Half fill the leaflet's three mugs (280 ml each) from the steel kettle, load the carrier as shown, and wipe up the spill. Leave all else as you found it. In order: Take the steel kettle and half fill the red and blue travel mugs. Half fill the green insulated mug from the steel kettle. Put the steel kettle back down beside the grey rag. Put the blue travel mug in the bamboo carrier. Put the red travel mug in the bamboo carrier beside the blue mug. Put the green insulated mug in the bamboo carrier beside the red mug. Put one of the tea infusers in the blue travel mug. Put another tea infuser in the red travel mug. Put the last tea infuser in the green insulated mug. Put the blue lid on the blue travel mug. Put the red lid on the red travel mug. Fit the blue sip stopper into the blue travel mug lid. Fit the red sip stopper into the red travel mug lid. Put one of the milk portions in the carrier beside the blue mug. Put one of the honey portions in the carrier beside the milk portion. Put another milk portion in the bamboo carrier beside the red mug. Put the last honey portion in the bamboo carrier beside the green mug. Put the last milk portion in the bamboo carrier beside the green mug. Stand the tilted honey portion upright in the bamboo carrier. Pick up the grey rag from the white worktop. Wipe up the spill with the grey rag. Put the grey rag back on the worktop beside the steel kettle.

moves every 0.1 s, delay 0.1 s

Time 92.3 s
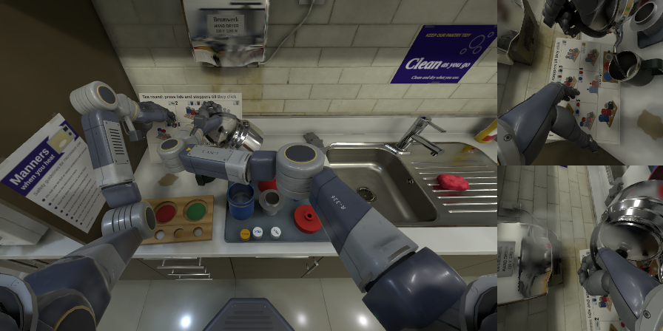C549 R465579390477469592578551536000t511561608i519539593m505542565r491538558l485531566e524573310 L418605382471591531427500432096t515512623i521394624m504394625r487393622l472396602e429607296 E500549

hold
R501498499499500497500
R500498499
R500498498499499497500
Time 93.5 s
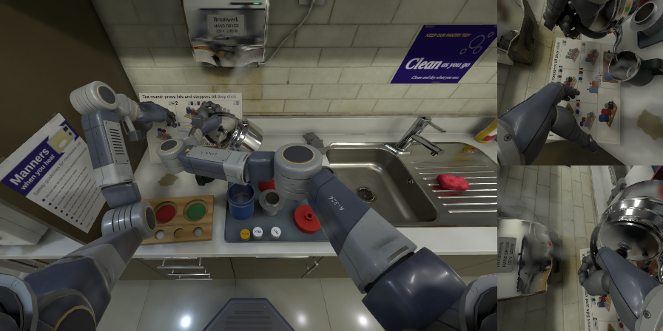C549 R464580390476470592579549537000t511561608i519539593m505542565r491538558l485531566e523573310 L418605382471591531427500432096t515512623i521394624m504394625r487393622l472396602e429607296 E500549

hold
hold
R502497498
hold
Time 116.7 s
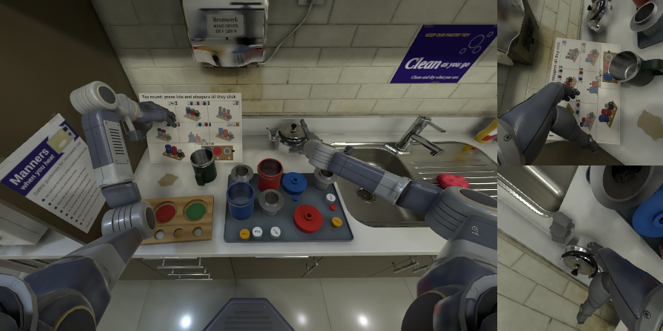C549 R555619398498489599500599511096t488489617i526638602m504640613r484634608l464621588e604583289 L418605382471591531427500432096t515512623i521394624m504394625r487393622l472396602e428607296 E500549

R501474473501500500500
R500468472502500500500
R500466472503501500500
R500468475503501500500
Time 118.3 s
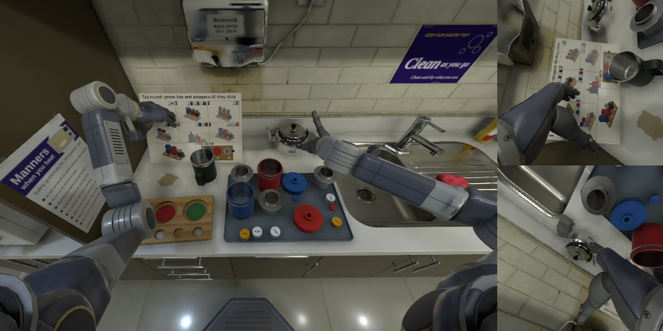C549 R556597381501484599497599516096t488489617i526638602m504640613r484634608l464621588e614575281 L418605383471591531427500432096t515512623i521394624m504394625r487393622l472396602e428607297 E500549

R509481507503509513500e495510503
R512477507504511516500e494512503
R515474507504513519500e493513504
R520473507505515522500e493515503
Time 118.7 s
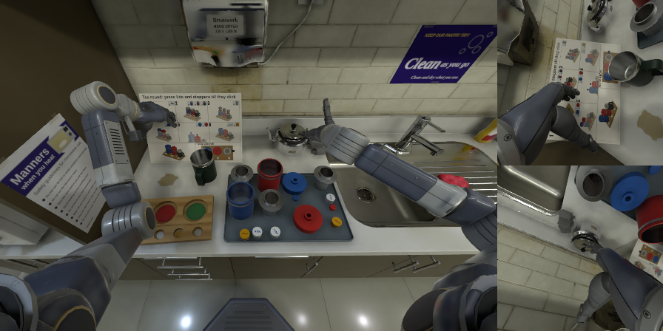C549 R563587385523481596476594524096t488489617i526638602m504640613r484634608l464621588e611580281 L418605383471591531427500432096t515512623i521394624m504394625r487393622l472396602e428607297 E500549

R524473505505517525500e491516504
R528475503505518528500e490518503
R532478500505519530500e489519503
R536482497505520532500e488519502
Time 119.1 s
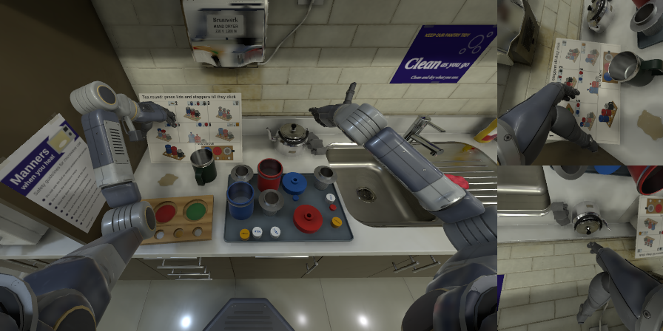C549 R576577387553492584448576540096t488489617i526638602m504640613r484634608l464621588e608588282 L418605383471591531427500432096t515512623i521394624m504394625r487393622l472396602e428607297 E500549

R539486495504521535500e487519503
R540492492503521537500e486520503
R539499488503521537500e485520502
R538505485502522537500e484519501
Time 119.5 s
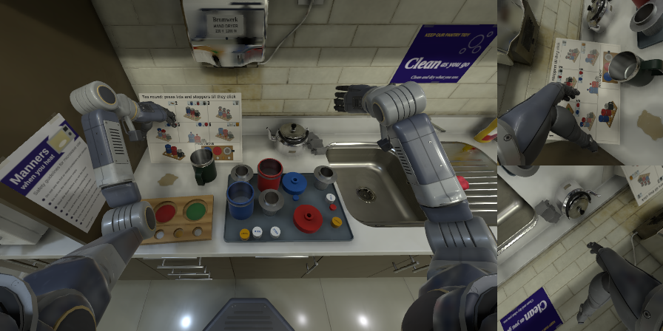C549 R595575383573524564432539563096t488489617i526638602m504640613r484634608l464621588e602596282 L418604382471591531427500432096t515512623i521394624m504394625r487393622l472396602e428607297 E500549

R537511483501522538500e484518502
R534516481501521538500e485517501
R530519480500520537500e485516501
R526521480499519535500e484514501
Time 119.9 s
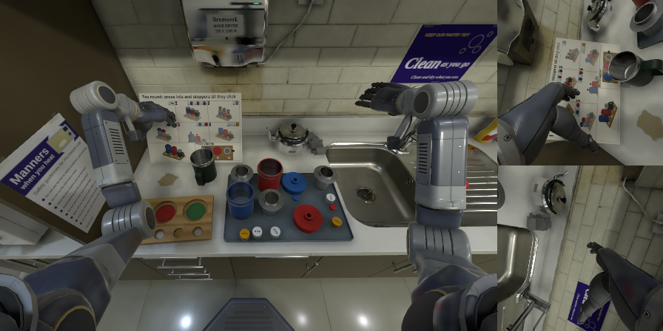C549 R609583374563565541444501583096t488489617i526638602m504640613r484634608l464621588e595604282 L418604383471591531427500432096t515512623i521394624m504394625r487393622l472396602e428607297 E500549

R522524479499518534500e485513500
R518525479499516532500e486512499
R515523480498515529500e488510499
R512522482498514526500e489508500
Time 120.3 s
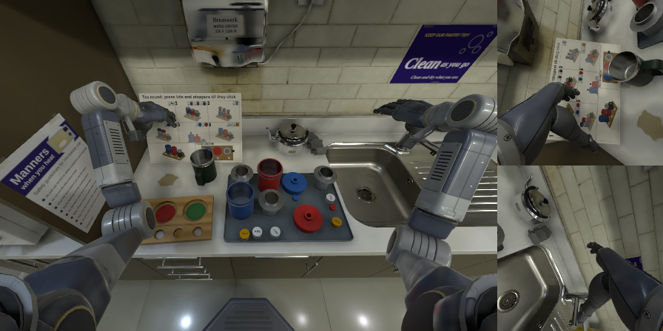C549 R617595365532591527471482594096t488489617i526638602m504640613r484634608l464621588e589610282 L418605383471591531427500432096t515512623i521394624m504394625r487393622l472396602e428607297 E500549

R508520483498512523500e490508500
R506517485498510520500e492506500
R504513487498508516500e494504500
R503511490499506512500e495503500
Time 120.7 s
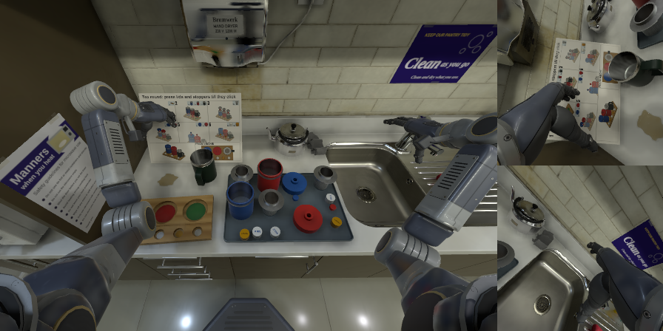C549 R619604359507597522493479597096t488489617i526638602m504640613r484634608l464621588e586613281 L418605383471591531427500432096t515512623i521394624m504394625r487393622l472396602e428607297 E500549

R501507493499504508500e496502500
R500503496499502504500
R500501498500501501500
hold
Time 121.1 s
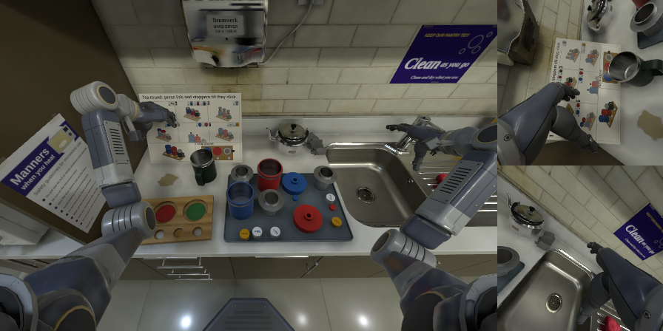C549 R619606357500598521499479598096t488489617i526638602m504640613r484634608l464621588e585613281 L418605383471591531427500432096t515512623i521394624m504394625r487393622l472396602e428607297 E500549

hold
hold
B500496500
B499486500
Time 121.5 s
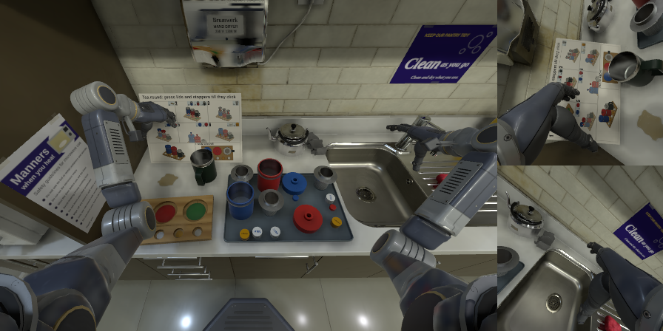C549 R619606357500598521499479598096t488489617i526638602m504640613r484634608l464621588e585614281 L418605383471591531427500432096t515512623i521394624m504394625r487393622l472396602e428607297 E500549

B499473501
R505501498 B498460501
B497450501
B497445500
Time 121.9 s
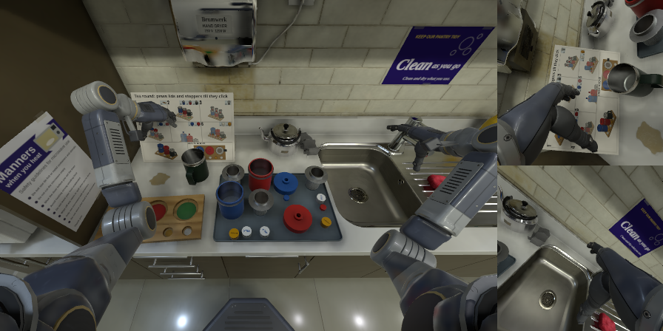C549 R620606357500598521499479598096t488489617i526638602m504640613r484634608l464621588e584614281 L419605383472591531426500432096t515512623i521394624m504394625r487393622l472396602e427607297 E500549

B498444500
B498447501
B497453501
B498462501
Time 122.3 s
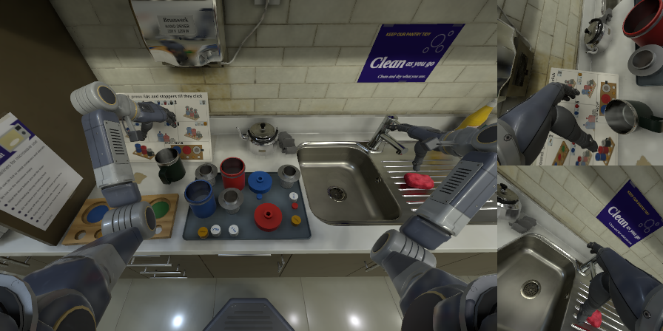C549 R619606357500598521499479598096t488489617i526638602m504640613r484634608l464621588e581614281 L418604383471590531427500432096t515512623i521394624m504394625r487393622l472396602e424607297 E500549

B499473501
B499487500
hold
hold
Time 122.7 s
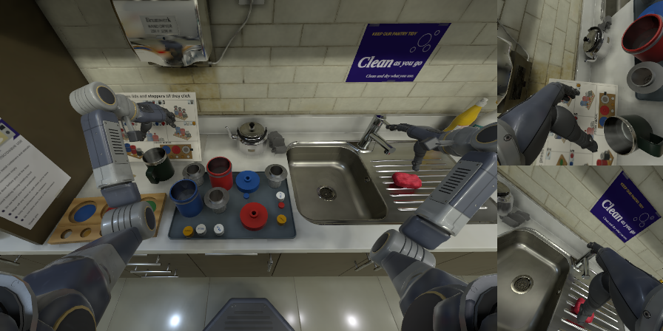C549 R618607357499598521499479598096t488489617i526638602m504640613r484634608l464621588e582614281 L417604383471590531427499432096t515512623i521394624m504394625r487393622l472396602e425607297 E500549

hold
hold
hold
hold
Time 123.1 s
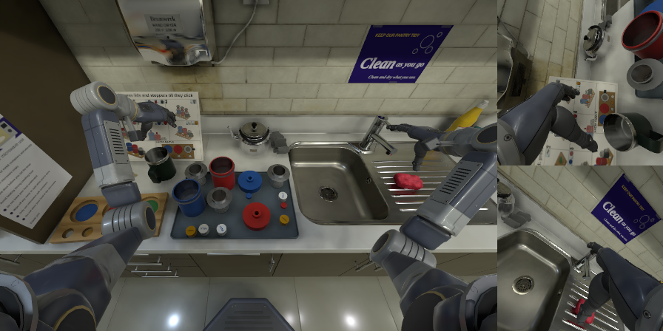C549 R619606357500598521499479598096t488489617i526638602m504640613r484634608l464621588e585614281 L418605383471591531427500432096t515512623i521394624m504394625r487393622l472396602e428607297 E500549

hold
hold
hold
L502496494501498501500
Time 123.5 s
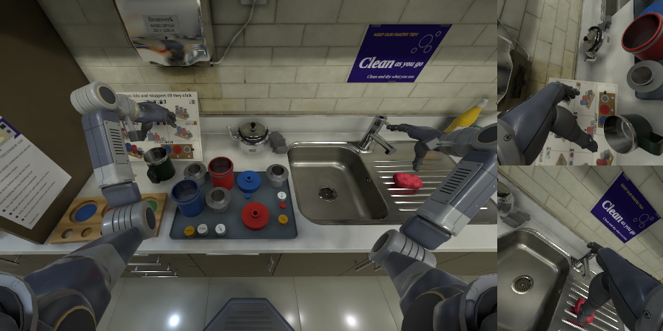C549 R619606357500598521499479598096t488489617i526638602m504640613r484634608l464621588e585614281 L418605383471591531427500432096t515512623i521394624m504394625r487393622l472396602e428607297 E500549

L508493487502495503500
L516497477502491505500
L521503469503487506500
L523507465504486507500
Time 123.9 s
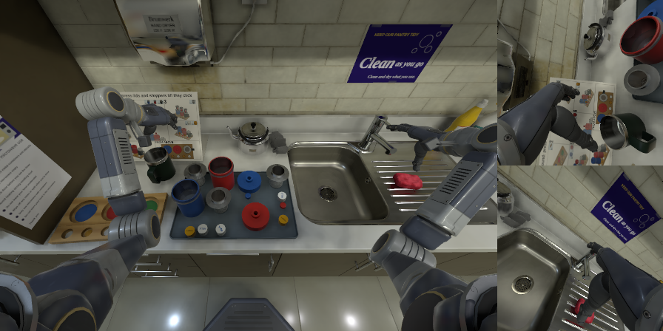C549 R619606357500598521499479598096t488489617i526638602m504640613r484634608l464621588e585614281 L422604376463588530434498425096t515512623i521394624m504394625r487393622l472396602e430611294 E500549

L522508465504486508500
L522509466504486508500
L522510466504485507500
L522511466503485507500
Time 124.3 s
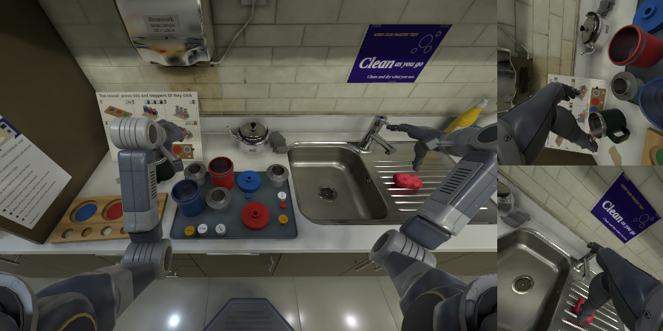C549 R619606357500598521499479598096t488489617i526638602m504640613r484634608l464621588e584614281 L432607361447581526452497412096t515512623i521394624m504394625r487393622l472396602e438622282 E500549

L522511466503486508500
L522510466504486508500
L521510467504486507500
L517508471503488506500
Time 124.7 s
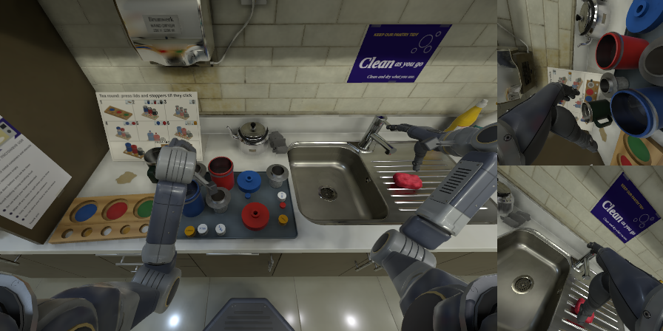C549 R619606357500598521499479598096t488489617i526638602m504640613r484634608l464621588e584614281 L441611346434573518472499404096t515512623i521394624m504394625r487393622l472396602e443629269 E500549

L513506478502491505500
L507503488501495503500
L501501496500498501500
hold
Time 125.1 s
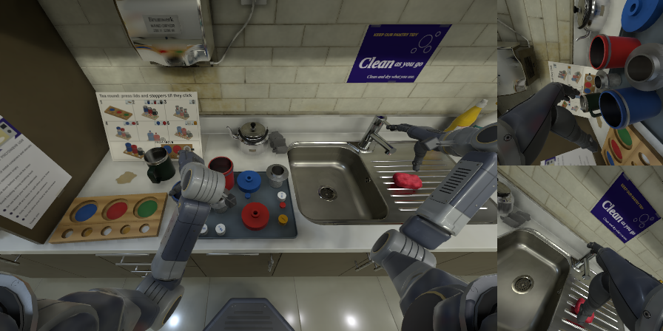C549 R619606357500598521499479598096t488489617i526638602m504640613r484634608l464621588e584614281 L446613338428568513483501401096t515512623i521394624m504394625r487393622l472396602e445631263 E500549

L498500499
hold
Lt500503499i500496498m500498499
Lt500511495i500486493m500492496r500495498l500498499
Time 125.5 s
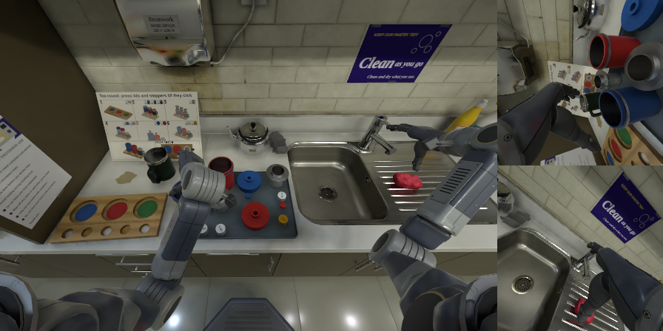C549 R619606357500598521499479598096t488489617i526638602m504640613r484634608l464621588e584614281 L446613338428568512483500401096t515512623i521394624m504393625r487393622l472396602e446631263 E500549

Lt500518489i500481488m500485491r500489494l499493495
Lt500521485i500480486m500484488r500480487l498485488
Li500486487m500484487r500484488l498483485
Lt501508493m500489491r500491492
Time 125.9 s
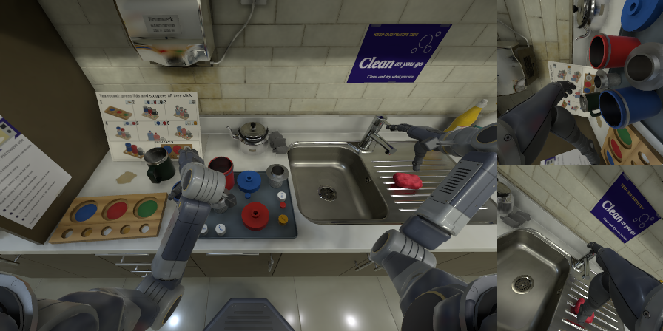C549 R619606357500598521499479598096t488489617i526638602m504640613r484634608l464621588e584614281 L446613338428568512483500401096t515532611i521376613m504379615r487379613l471386596e446631263 E500549

Lt499503497r500494494
Lt500501498l499496495
L499502499t499497503i500504504m500504504r500504504l502504505
L499511499t500489509i500512510m500512510r500512509l502511511
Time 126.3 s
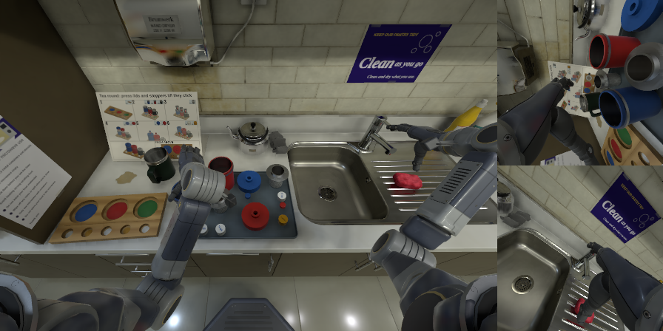C549 R619606357500598521499479598096t488489617i526638602m504640613r484634608l464621588e584614281 L446614338428568512483500401096t515536607i521371608m504370609r487371606l470377586e446631263 E500549

L499521499t500488510m500512510r500512510
L499525499t500489508i500513509m500513509r500511508l501505505
L499523499t500493504i500506504m500506504r500505503l500504503
L499514499t500495502i500505503m500505503r500504502
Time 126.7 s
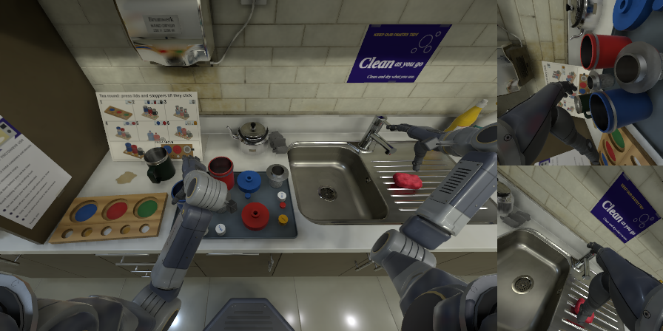C549 R619606357500598521499479598096t488489617i526638602m504640613r484634608l464621588e584614281 L446622338428568512483500401096t515524617i521384618m504384620r487384617l472387596e445632257 E500549

L499505499t500496502i500503502r500502501
Lt500498501m500502501
Lt501489503i500511504m500506501
Lt500502499i500501500m500501500
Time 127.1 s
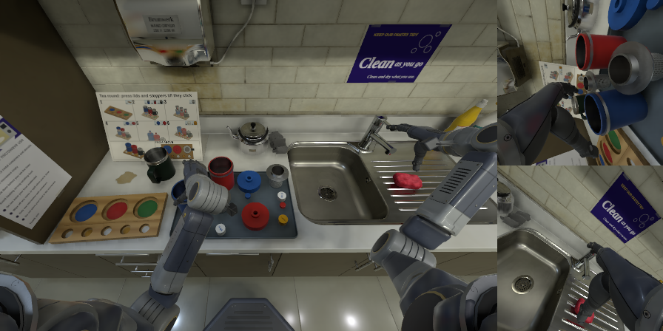C549 R619606357500598521499479598096t488489617i526638602m504640613r484634608l464621588e584614281 L446625338428568512483500401096t515519619i521388621m504387622r488387618l472392600e444633254 E500549

Lt500501500i500498499m500499500
hold
hold
hold
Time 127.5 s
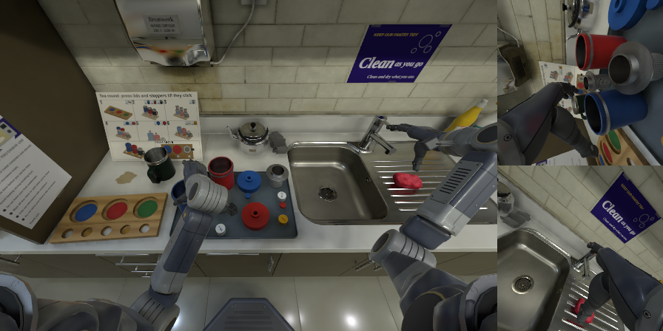C549 R619606357500598521499479598096t488489617i526638602m504640613r484634608l464621588e584614281 L446625338428568512483500401096t515518620i521388621m504388622r488387618l472392600e444633254 E500549

L498499499
hold
hold
hold
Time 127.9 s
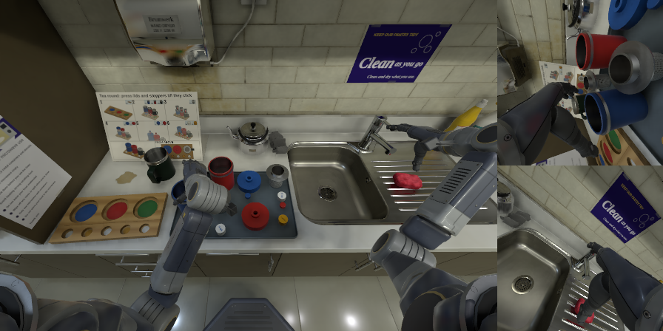C549 R619606357500598521499479598096t488489617i526638602m504640613r484634608l464621588e584614281 L446625338428568512483500401096t515518620i521388620m504387622r488387618l472392600e444633254 E500549

L499509499
L499518499
L499520499
L499519499
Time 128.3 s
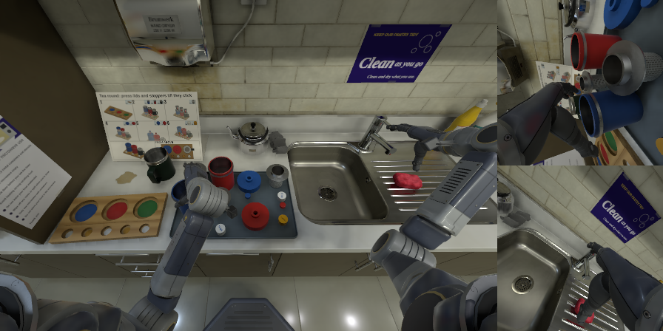C549 R619606357500598521499479598096t488489617i526638602m504640613r484634608l464621588e584614281 L446630338428568512483500401096t515518620i521388620m504387622r488387618l472392600e444633251 E500549

L499518499
L499515499
L499509499
hold
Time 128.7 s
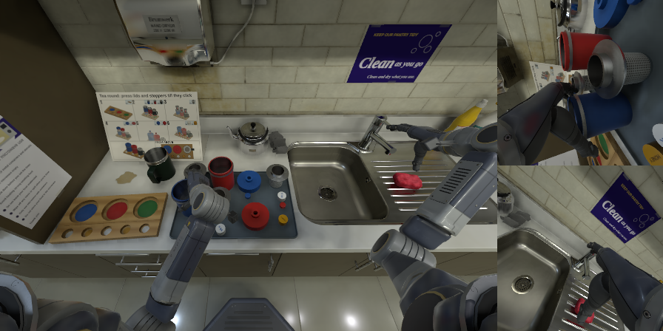C549 R619606357500598521499479598096t488489617i526638602m504640613r484634608l464621588e584614281 L446637339428568512483500401096t515518620i521388620m504387622r488387618l472392600e444634246 E500549

hold
hold
Lt500495503i500504503m500505503r500505503l500507504
hold
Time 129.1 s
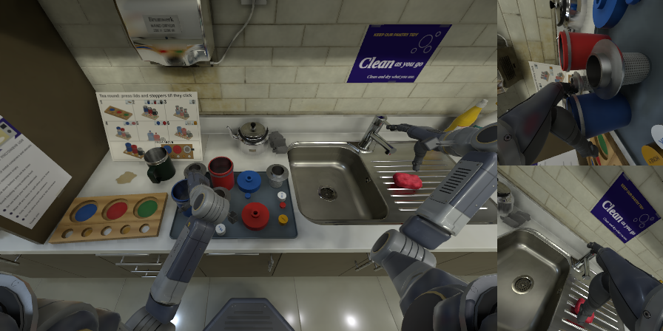C549 R619606357500598521499479598096t488489617i526638602m504640613r484634608l464621588e584614281 L446637339428568512483500401096t515518620i521388621m504388623r488388619l472394601e444634246 E500549

Lt500494503i500506503m500506503r500505503l500505503
Lt500493502i500508503m500506501r500506501l500505503
Lt500498500m500506500r500506501l500505503
Lm500505500r500505500l500504502
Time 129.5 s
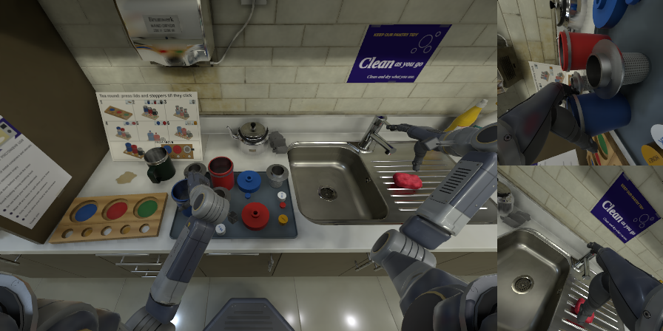C549 R619606357500598521499479598096t488489617i526638602m504640613r484634608l464621588e584614281 L446637339428568512483500401096t515511623i521396625m504396625r488396622l473404607e444634246 E500549

Lt500503499m500505500r500505500l500503501
L499500499t500503499m500506500r500504500l500505502
Lr500505500l500504501
Lm500505500r500505500l500508501
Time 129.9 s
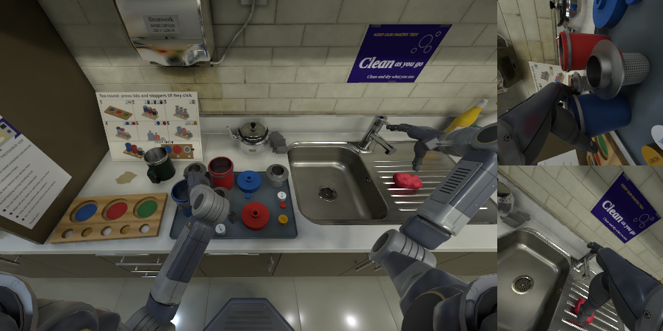C549 R619606357500598521499479598096t488489617i526638602m504640613r484634608l464621588e584614281 L446637339428568512483500401096t515514622i521397625m504402625r488401622l473409608e444634246 E500549

Lm500505500r500505500l500505500
Lm500501500l499498499
Lt500483504i500510502m500504500l499490497
Lt501464504i500519503m500509500r500505500
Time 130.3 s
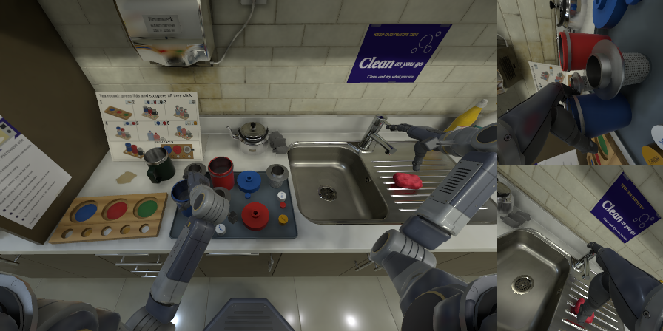C549 R619606357500598521499479598096t488489617i526638602m504640613r484634608l464621588e584614281 L446637339428568512483500401096t515514622i521398625m504405625r488405622l472412609e444634245 E500549

Lt502450500i499526503m500513499r500507501
Lt501456499i499521502m500515499r500509501
Lt501452499i499527499m500522498r501510501l500504502
Ll500505502
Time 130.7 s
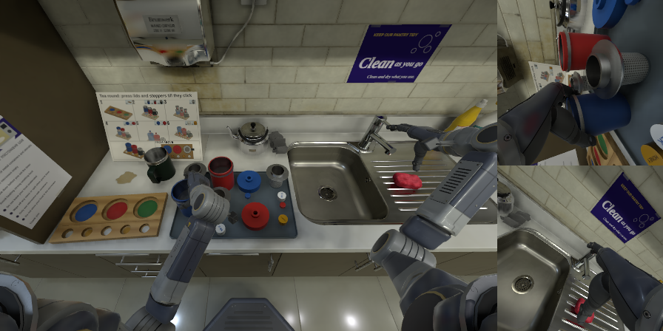C549 R619606357500598521499479598096t488489617i526638602m504640613r484634608l464621588e584614281 L446637339428568512483500401084t516504624i521405627m504405625r486406622l472406607e444634246 E500549

hold
Lr502508500
hold
L498495499
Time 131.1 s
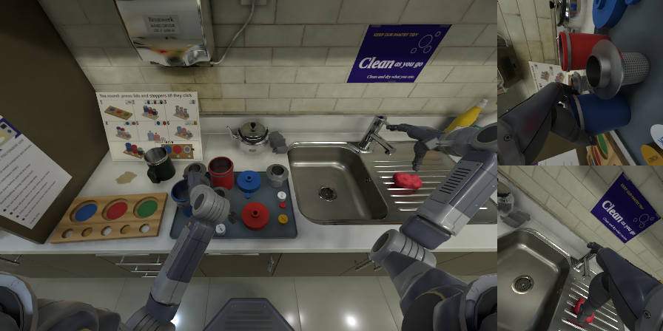C549 R619606358500598521499479598096t488489617i526638602m504640613r484634608l464621588e584614281 L446637339428568512483500401084t516504625i521405626m504405625r486406622l472411609e444634246 E500549

R499499499 L495487499500499500500
L486481499t499453498m500523497r502509500
L472481498500499500500t496454498i498528499
L461485496500498501500
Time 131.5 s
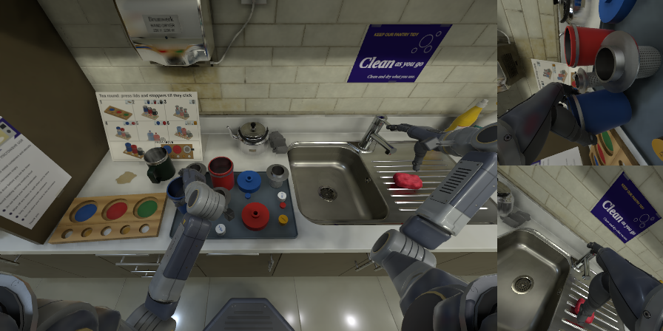C549 R619606357500598521499479598096t488489617i526638602m504640613r484634608l464621588e584614281 L442632338428568511484500401084t518503625i522404626m504405626r486406622l472411609e444634247 E500549

L455491495501497501500
L453495496501498501500
L453498496500498501500t495454498r503509500
L454498496500497502500
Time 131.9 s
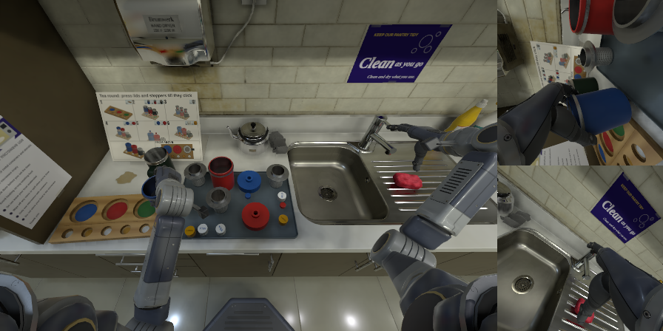C549 R619606357500598521499479598096t488489617i526638602m504640613r484634608l464621588e585614281 L422629337426567509488500401084t518503625i521404626m504405626r486406622l472411609e444634243 E500549

L455498496
L455497496501498501500t494455498
L454497496501497501500
L454498496500497502500
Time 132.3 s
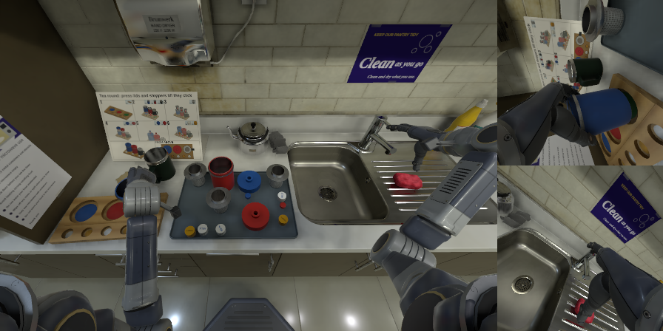C549 R619606357500598521499479598096t488489617i526638602m504640613r484634608l464621588e585614281 L400629335425566506492500400084t515503625i521405626m504405626r487406622l472411609e445634242 E500549

L455498496500498502500
L455497496501498501500
L455497496501498501500
L455497496500498501500
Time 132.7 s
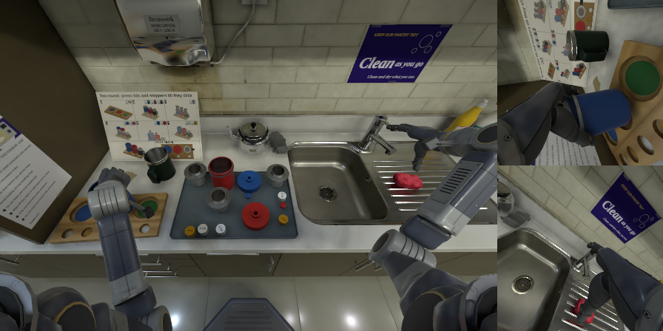C549 R619606357500598521499479598096t488489617i526638602m504640613r484634608l464621588e585614281 L380629334424564503495500400084t515503625i521405626m504405626r487406622l472411609e444634247 E500549

L455498496500497501500
L454498495501497502500
L453497495501498502500
L456498496500498501500
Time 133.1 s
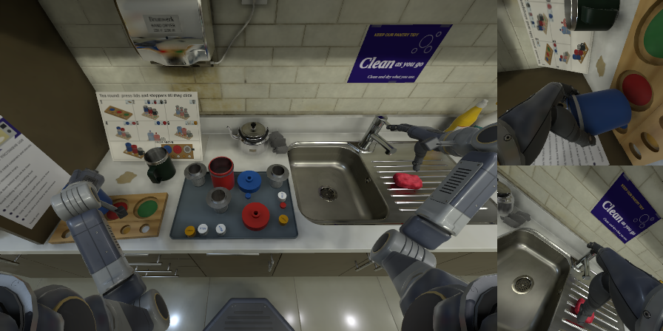C549 R619606357500598521499479598096t488489617i526638602m504640613r484634608l464621588e585614281 L359629332422563500499500400084t515503625i521405626m504405626r487406622l472411609e438632255 E500549

L464500497500498501500r504510500
L477501498
L491499498
hold
